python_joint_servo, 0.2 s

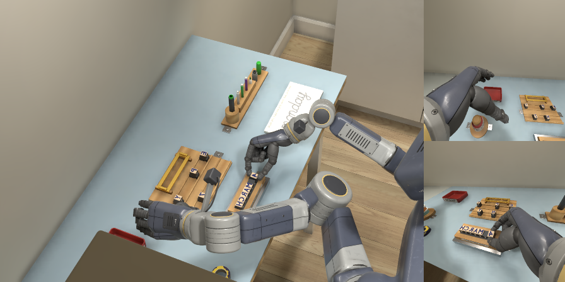R joints 54 34 -52 92 67 -68 11, 537 -152 56, -2 69 -73, 99 12 8, 6, tips 15 31 124, 16 59 125, 7 45 63, -10 42 56, -22 42 51. L joints -45 87 62 109 -43 -92 -10, 559 174 291, 39 -51 -77, -87 -47 -13, 96, tips 15 12 123, 21 -106 124, 4 -106 125, -13 -107 122, -28 -104 102. Torso joints 495. Camera -46 810 1545, 38 -52 -77, -84 -53 -6
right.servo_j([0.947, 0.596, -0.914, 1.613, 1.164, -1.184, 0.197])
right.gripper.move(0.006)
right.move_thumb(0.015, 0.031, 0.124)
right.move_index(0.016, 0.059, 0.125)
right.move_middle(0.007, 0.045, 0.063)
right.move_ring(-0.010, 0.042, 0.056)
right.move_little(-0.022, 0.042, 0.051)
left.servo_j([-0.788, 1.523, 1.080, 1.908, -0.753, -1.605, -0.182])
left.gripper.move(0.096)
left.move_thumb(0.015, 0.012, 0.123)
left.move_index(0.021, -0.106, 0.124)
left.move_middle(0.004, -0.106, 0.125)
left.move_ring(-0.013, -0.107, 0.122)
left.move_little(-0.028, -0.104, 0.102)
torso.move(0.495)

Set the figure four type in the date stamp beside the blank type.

right.servo_j([0.911, 0.645, -0.914, 1.574, 1.161, -1.219, 0.260])
right.gripper.move(0.000)
right.move_thumb(0.016, 0.043, 0.121)
right.move_index(0.018, 0.047, 0.122)
right.move_middle(0.006, 0.045, 0.063)
right.move_little(-0.021, 0.041, 0.052)
left.servo_j([-0.788, 1.524, 1.079, 1.908, -0.754, -1.605, -0.182])
